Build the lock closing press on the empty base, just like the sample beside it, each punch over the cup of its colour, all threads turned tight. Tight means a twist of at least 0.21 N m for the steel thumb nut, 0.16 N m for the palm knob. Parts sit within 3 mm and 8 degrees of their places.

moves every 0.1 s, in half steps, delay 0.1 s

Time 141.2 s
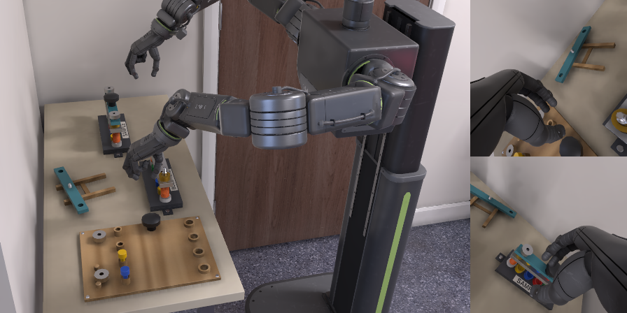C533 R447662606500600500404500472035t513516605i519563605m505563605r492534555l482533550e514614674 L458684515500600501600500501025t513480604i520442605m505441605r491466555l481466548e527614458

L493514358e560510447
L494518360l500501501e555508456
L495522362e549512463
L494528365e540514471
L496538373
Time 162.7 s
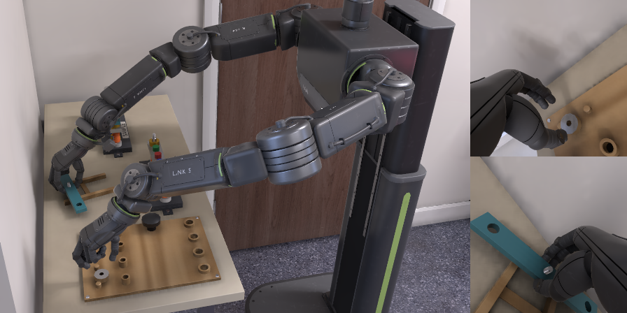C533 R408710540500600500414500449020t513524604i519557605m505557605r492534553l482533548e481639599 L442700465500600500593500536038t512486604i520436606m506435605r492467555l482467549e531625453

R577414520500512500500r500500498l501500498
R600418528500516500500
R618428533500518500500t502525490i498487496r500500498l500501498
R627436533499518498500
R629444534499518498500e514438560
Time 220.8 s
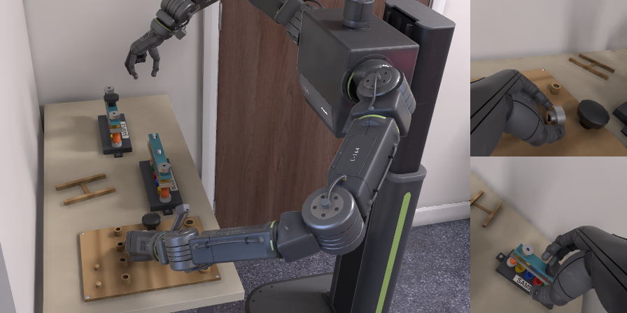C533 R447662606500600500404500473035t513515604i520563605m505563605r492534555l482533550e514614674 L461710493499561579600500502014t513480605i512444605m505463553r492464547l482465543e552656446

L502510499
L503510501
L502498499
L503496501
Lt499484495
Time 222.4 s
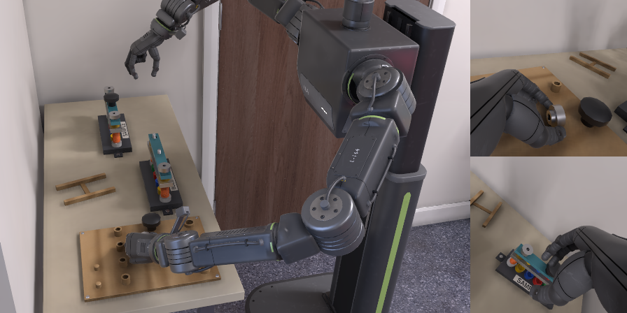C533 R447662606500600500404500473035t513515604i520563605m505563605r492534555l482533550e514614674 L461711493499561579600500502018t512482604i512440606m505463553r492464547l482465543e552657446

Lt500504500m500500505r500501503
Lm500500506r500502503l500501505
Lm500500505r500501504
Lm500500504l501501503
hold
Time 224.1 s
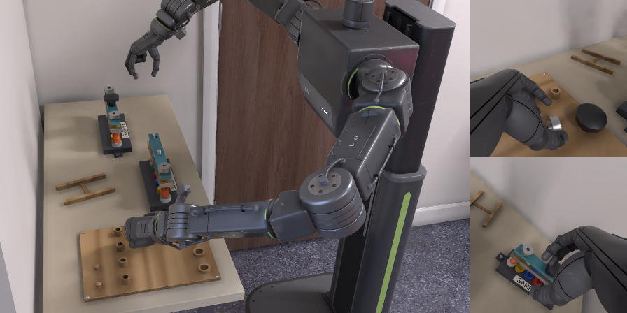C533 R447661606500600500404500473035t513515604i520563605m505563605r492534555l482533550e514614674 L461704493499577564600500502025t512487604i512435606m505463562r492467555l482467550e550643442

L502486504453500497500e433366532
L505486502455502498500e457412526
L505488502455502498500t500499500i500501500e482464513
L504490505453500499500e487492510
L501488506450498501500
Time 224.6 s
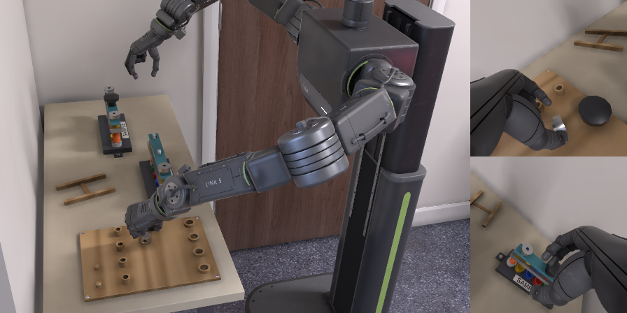C533 R447661606501600500404500473035t513515604i520563605m505563605r492534555l482533550e514614674 L461702494501594535600499501025t512487604i512435606m505463562r492467555l482467550e540622446

L501490506450498501500
L499486507450500501500
L501490508452500500500
L501490508451500498500e460496533
L501492508451500498500e462500532
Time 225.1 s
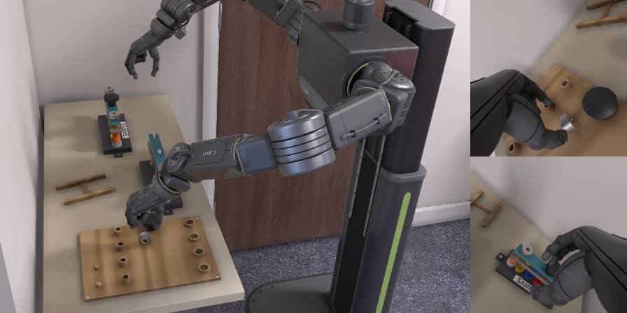C533 R447661606500600500404500473035t513515604i520563605m505563605r492534555l482533550e514615674 L461701494500600499600500502024t512486604i512435606m505463562r492467555l482467550e535620450

L501492508449500499500e455496542
L503494507449500499500
L501492508451500498500
L501492508451500498500
L501494508451500498500
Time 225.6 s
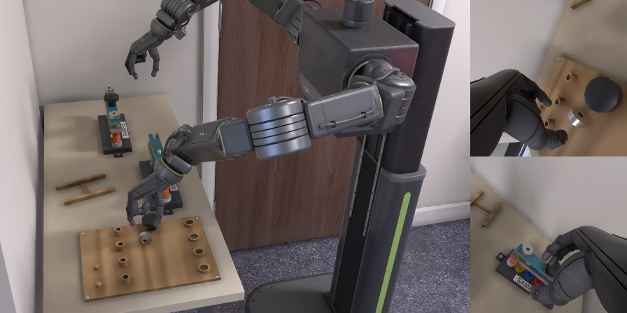C533 R447662606500600500404500473035t513515604i520563605m505563605r492534555l482533550e514614674 L461699494501593463600500502024t512486604i512435606m505463562r492467555l482467550e526618459

L503496507452500500500e451486572
L504496509453500499500e456484572
L503496507458500499500
L502500505467500499500
L503508503480500500500
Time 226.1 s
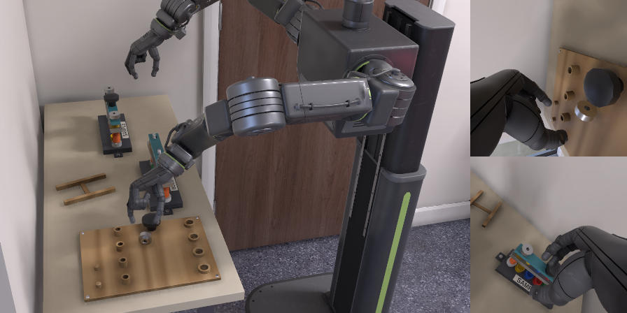C533 R447662606500600500404500473035t513515604i520563605m505563605r492534555l482533550e514614674 L461698495501576434600500502024t512486604i512435606m505463562r492467555l482467550e517616473

L503512501489500500500
hold
hold
hold
hold
L504514498500502500500
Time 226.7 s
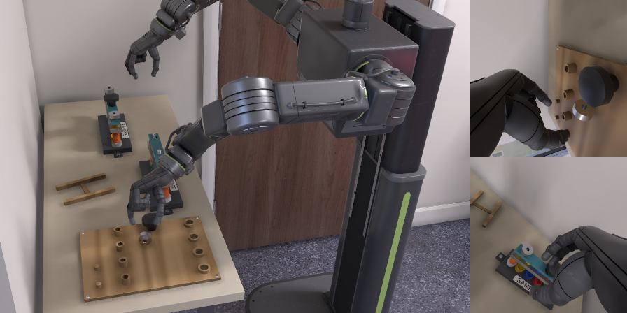C533 R447662606500600500404500473035t513515604i520563605m505563605r492534555l482533550e514614674 L461699495501571429600500502024t512486604i512435606m505463562r492467555l482467550e514618477

L502528499
L502548499500504500500
L502556499t500497500i500504500e492536512
L503550497t500495500i500506500
L504534498i500506500
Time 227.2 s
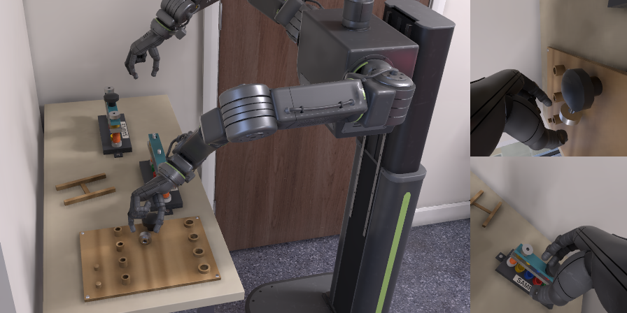C533 R447662606500600500404500473035t513515604i520563605m505563605r492534555l482533550e514614674 L461706496500571429600500500023t512486604i512436606m505463562r492467555l482467550e513623479

Lt500496500i500507500
L502506499t500496500i500507500
Lt500499500i500502499
Lt501495499i501507498l500500499
Lt502488497i502512496m500500497r500500498l500500498
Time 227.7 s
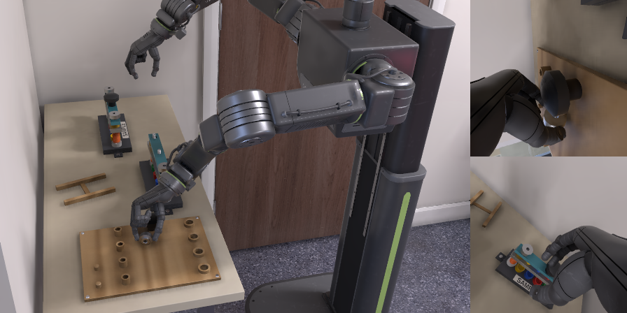C533 R447662606500600500404500473035t513515604i520563605m505563605r492534555l482533550e514614674 L461710495500571429600500500016t512482605i512443606m505463562r492467555l482467550e513625480

Lt502484496i503515495l501500498
Lr500500497l501500498
L504498498i502515496m500500497l501500498
L504490498502500499500r500500498l500500498
L504482498506500499500m500500497r500500498l500500498
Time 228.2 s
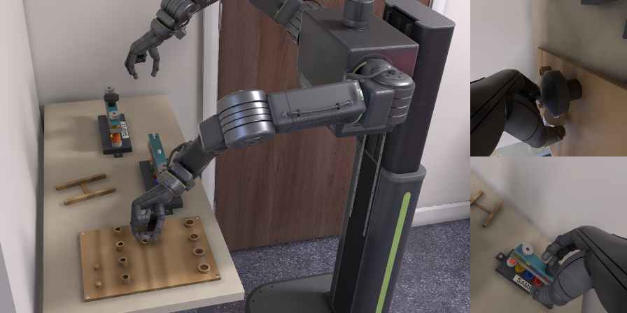C533 R447662606500600500404500473035t513515604i520563605m505563605r492534555l482533550e514614674 L461710495500571429600500500014t512481604i513444605m505463559r492467552l483467547e513625480

L501480497520500500500
L502484495533500501500m500500498r500500498l500500498
L501486493542500501500
L501490493547500501500m500500498r500499498l500499498
L502490495549500502500e548512426
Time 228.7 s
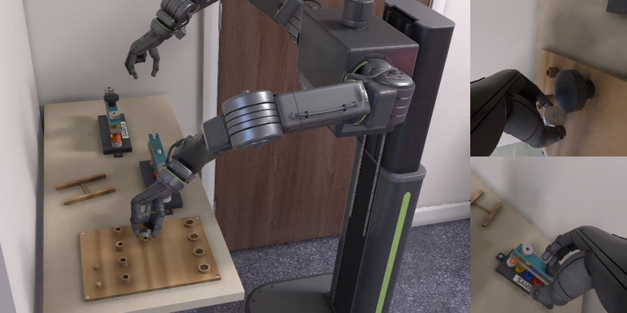C533 R447662606500600500404500473035t513515604i520563605m505563605r492534555l482533550e514614674 L461708495500581441600500500014t513481604i513444605m506463555r492467550l482467545e516622472

L502492495551498501500
L503492492551498501500m500499498r499499499l500499499
L502492490549500502500
L501492493549500502500
L502494495549500502500
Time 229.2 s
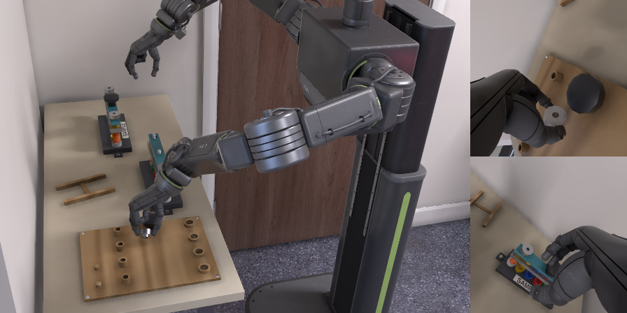C533 R447662606501600500404500473035t513515604i520563605m505563605r492534555l482533550e514613674 L460707495500596474600500500015t513481604i513444605m506462553r492465548l482465543e527624458

L500496496549500502500
L502498495549500502500r500499499
L502498495549500502500e533508472
L502500495550498499500
L500502496550498499500
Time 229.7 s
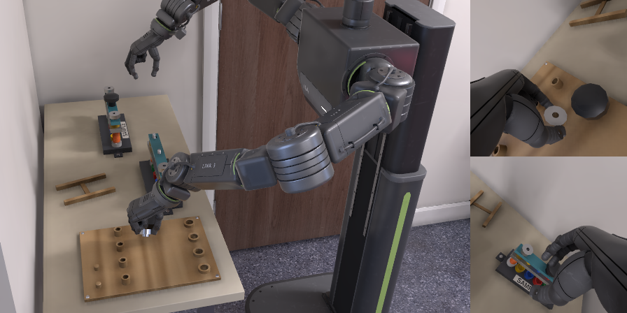C533 R447662606500600500404500473035t513515604i520563605m505563605r492534555l482533550e514614674 L460706496500600509600500500015t513481604i513444605m506462552r491465547l482465543e536627449

L502504495548500500500
L502506495547500503500e508502494
L502506495547500501500e514522492
L500506496547498501500
L500506496547498503500
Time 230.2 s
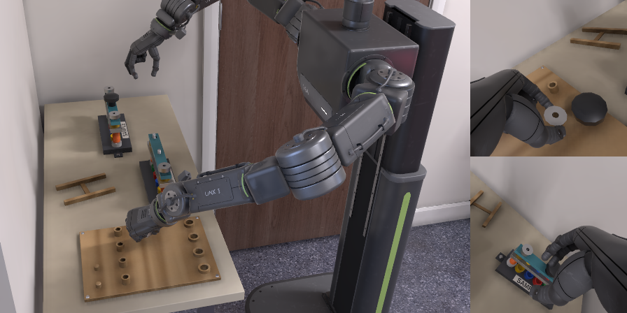C533 R447661606500600500404500473035t513515604i520563605m505563605r492534555l482533550e514614674 L460707496501590544600499500015t513481604i513444605m506462552r492464547l482465543e539628446

L502504495543498503500
L505504491538500503500
L504506494529500502500
L504510498521500502500
L503508501
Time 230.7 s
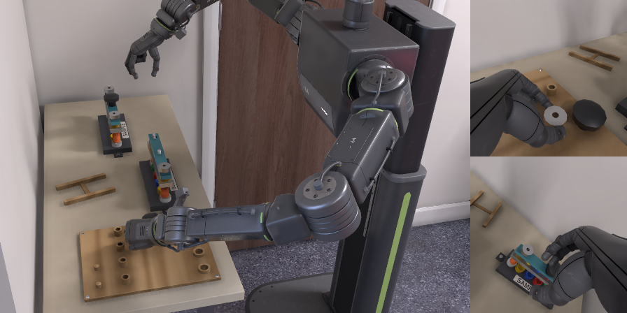C533 R447661606500600500404500473035t513515604i520563605m505563605r492534555l482533550e514614674 L460708495500573568600499501015t513481604i513444605m506462552r492464547l482465543e549648444

hold
hold
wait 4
L501498502
hold
hold
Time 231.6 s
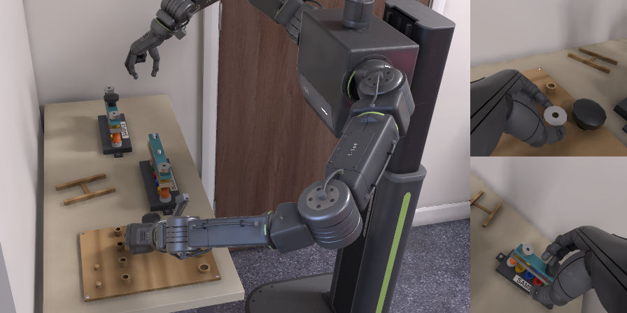C533 R447662606500600500404500473035t513515604i520563605m505563605r492534555l482533550e514614674 L460709496499570571600500501015t513481604i513444605m506462552r492464547l482465543e550651445

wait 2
L501502502499500503500
L499506503495500504500
L498508501496500506500
L500510500
L502510499
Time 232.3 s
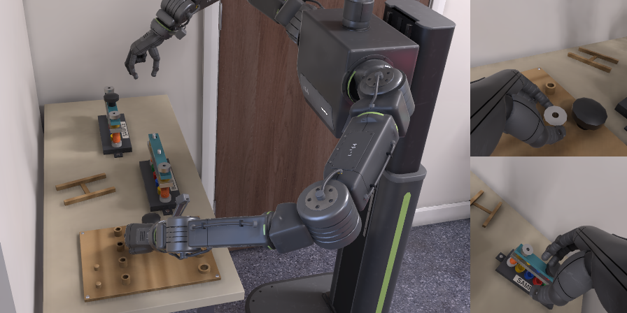C533 R447661606500600500404500473035t513515604i520563605m505563605r492534555l482533550e514614674 L460710496498571570600502501015t513481604i513444605m506462552r492464547l482465543e550652445

L503510501
L503510501
L503512501
L502496499
Lt498485496r500499500
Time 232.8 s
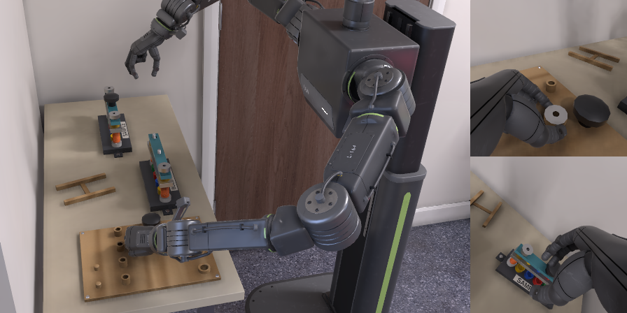C533 R447661606500600500404500473035t513515604i520563605m505563605r492534555l482533550e514614674 L459712496497571570600503501015t515481604i513444605m506462552r492464547l482465543e550654446

hold
hold
hold
hold
L503500501t500493499i501508498
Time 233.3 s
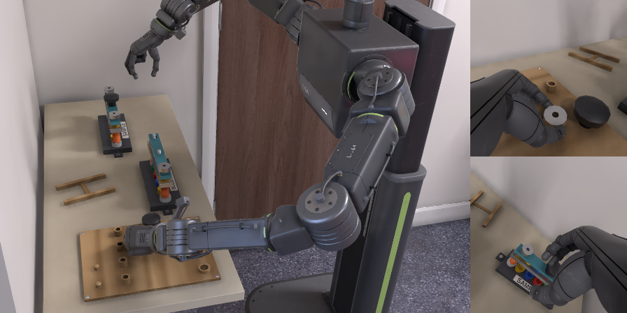C533 R447662606500600500404500473035t513515604i520563605m505563605r492534555l482533550e514614674 L459711496497571570600503501015t513480604i513444606m506462552r492464547l482465543e550653446

Lt501500500i500501500
Lt500501500i500499500
Lt500501500i500499500
Lt499502500i500498500
Lt500503500i500498500
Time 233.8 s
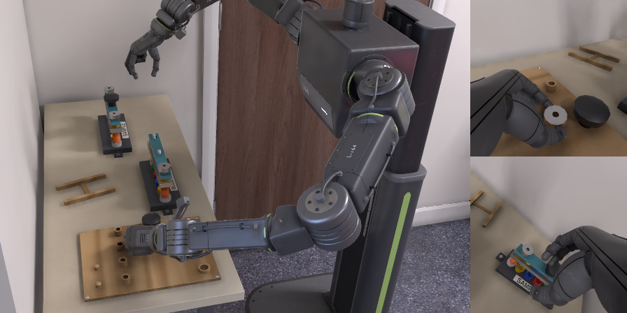C533 R447662606500600500404500473035t513515604i520563605m505563605r492534555l482533550e514614674 L459712496497571570600503501018t513483604i513442606m506462552r492464547l482465543e550653446

Lt500506500i500492500m500501504r500502502l500500502
Lt500504500i500493500m500502506r500501502l500501503
Lt500501500i500496499m500501507r500502505l500502505
Lm500500505r500500504l500501503
Lm500500504r500501503l500500503
Lr500500502
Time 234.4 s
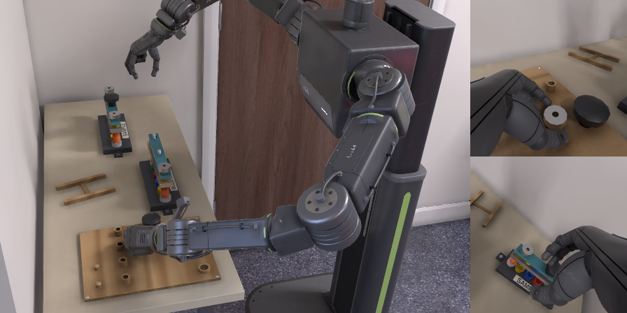C533 R447661606500600500404500473035t513515604i520563605m505563605r492534555l482533550e514614674 L459712496497571570600503501025t513487604i513435605m506464560r492466552l482467547e550653446

hold
Lr500500502l501500501
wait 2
L502486499r500500501l500501501
L503472501497498499500
L503462501488494499500
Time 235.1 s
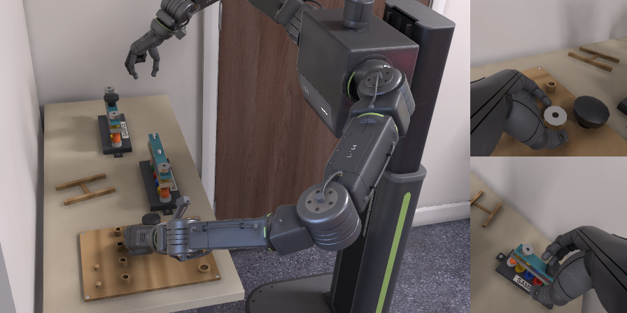C533 R447662606500600500404500473035t513515604i520563605m505563605r492534555l482533550e514614674 L459711496497571570600502501024t513486604i513435605m506464562r492466555l482467550e550653446

L502462504479490498500
L501472506475488498500
L504480505477490497500e450386507
L508486503478492495500e470426507
L510488502476490495500e497476499
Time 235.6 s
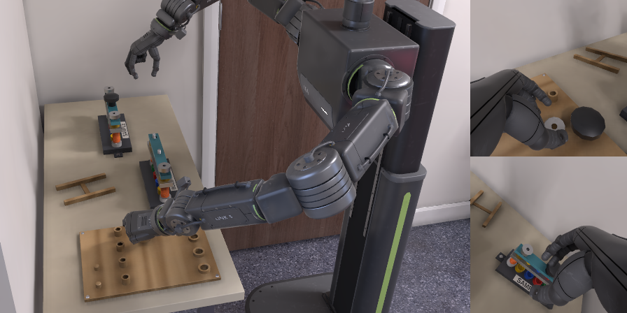C533 R447662606500600500404500473035t513515604i520563605m505563605r492534555l482533550e514614674 L459705497494580559600502508024t513486604i513435605m506464562r492466555l482468550e544635444

L505486502469486494500e509514496
L501484502463482495500e504522500
L499480503460480494500e492508506
L500482504460480494500
L501482506461480491500
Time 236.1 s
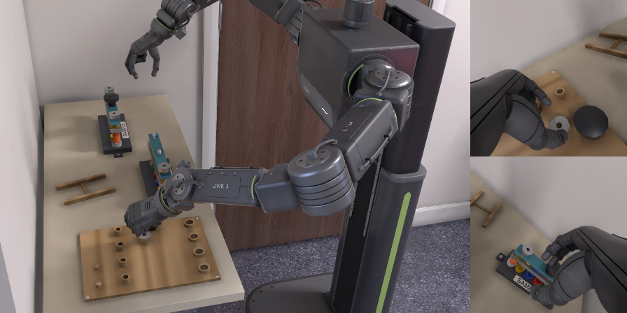C533 R447661606500600500404500473035t513515604i520563605m505563605r492534555l482533550e514614674 L460703496493593537598500518024t513486604i513435605m506464562r492466555l482468550e544633444

L501484506460480489500
L502484505461480487500
L504486505464482488500
L504488505468486488500
L504492505474490492500
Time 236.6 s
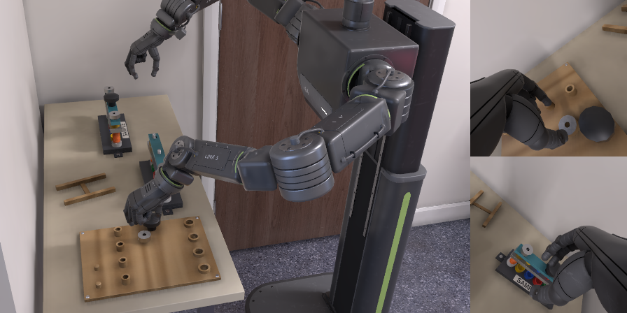C533 R447662606500600500404500473035t513515604i520563605m505563605r492534555l482533550e514614674 L460700497497599509595500532024t513486604i513435605m506464562r492466555l482468550e536630449

L503502503484492494500
L503508501492496497500
hold
hold
hold
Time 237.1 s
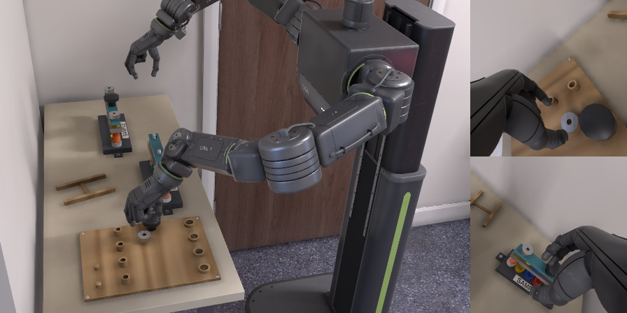C533 R447662606500600500404500473035t513515604i520563605m505563605r492534555l482533550e514614674 L460700497500600500593500536024t513486604i513435605m506464562r492466555l482468550e531630453

hold
hold
hold
L502500499
hold
L504500498
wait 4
Lt500502500i501497501m499500503
Lt500509502i502492502m499498516
Lt500517501i504483501m499481535
Lt500519499i504483499m500460538
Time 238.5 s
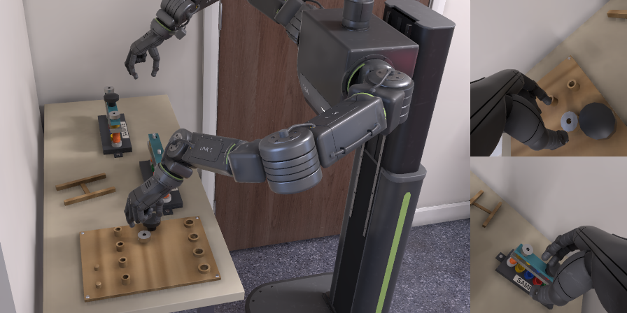C533 R447662606500600500404500473035t513515604i520563605m505563605r492534555l482533550e514614674 L460700497500600500593500536029t513489605i513431606m505464568r492466555l482468550e532630453

Lt500515497i505486497m501451524
Li504492498m501464508
Lm501483500
hold
Lm500498500
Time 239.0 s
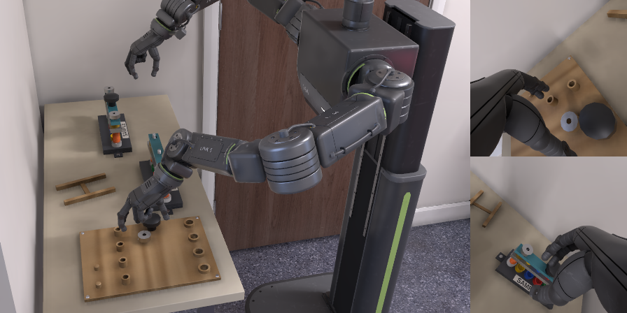C533 R447662606500600500404500473035t513515604i520563605m505563605r492534555l482533550e514614674 L460700497500600500593500536080t513510603i520410604m505412606r492466555l482468550e532630453

Lt500493501i500502501m500502500
Lt500488501i500508501m500508500
Lt500485501i500512501m500511500
Lt500487500i500512500m500512500
Lt500487500i500511500m500512500
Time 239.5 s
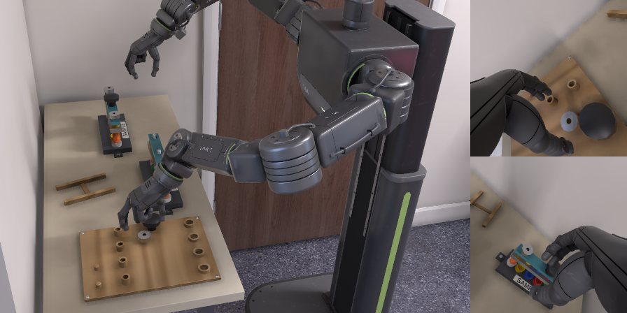C533 R447662606500600500404500473035t513515604i520563605m505563605r492534555l482533550e514614674 L460700497500600500593500536064t513497605i520421606m505420605r492466555l482468550e532630453

Lt500493500i500511500m500512500
Lt500494500i500501500m500501500
Lt500490499i500502500m500501499r500500499l500499499
Lt500498500i500504500m500504500r500501500l500499500
Lt500498500i500504500m500504500r500501500
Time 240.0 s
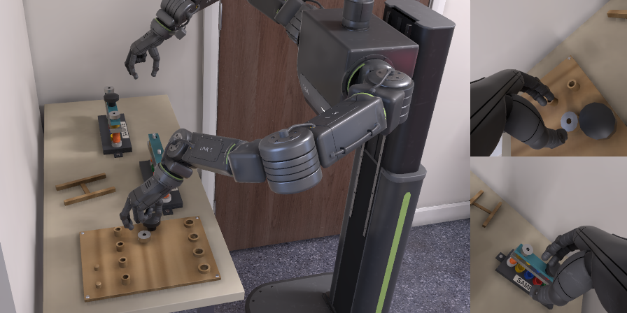C533 R447662606500600500404500473035t513515604i520563605m505563605r492534555l482533550e514614674 L460700497500600500593500536040t513483604i520430606m505430605r492466555l482467550e532630453

Lt500503500i500501499m500501500r500500501
Li500502500m500502500
L502500499t500502500
L500510500
L500524500
L499540503e490516511
